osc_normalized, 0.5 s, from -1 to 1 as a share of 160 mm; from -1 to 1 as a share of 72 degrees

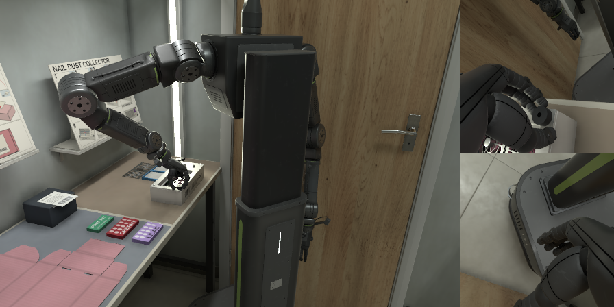R 0 -291 511, 29 -49 -82, -41 71 -57, 81, tips 13 -10 103, 18 89 104, 3 90 105, -11 90 102, -24 88 86. L 185 203 834, 0 2 -100, 3 100 2, 23, tips 13 -21 104, 20 -57 105, 5 -57 105, -8 -34 52, -18 -33 46. Base. Camera -882 588 1400, 81 -46 -36, -48 -88 2

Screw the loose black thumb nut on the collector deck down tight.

[0.000, 0.000, 0.000, 0.000, 0.000, 0.000, -1.00, 0.000, 0.000, 0.000, 0.000, 0.000, 0.000, 0.000, 0.000, 0.000, 0.000, 0.000, 0.000, 0.000, 0.000, 0.000, -0.008, -0.009, 0.004, 0.000, 0.000, 0.587, 0.42, 0.000, 0.000, 0.000, 0.000, 0.000, 0.000, 0.000, 0.000, 0.000, 0.000, 0.001, 0.009, 0.002, 0.005, 0.013, 0.000, 0.000, 0.000]
